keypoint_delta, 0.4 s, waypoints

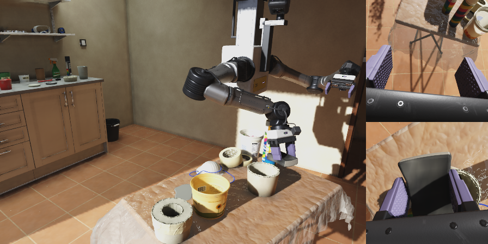R 391 419 872, 14 93 -35, -93 0 -38, 57. L 791 245 1251, -57 60 -55, -70 -2 71, 94. Base. Camera 1308, 0 31 95, 100 0 0

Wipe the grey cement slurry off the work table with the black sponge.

R411498488483500477483500508 L500500500 B500500500
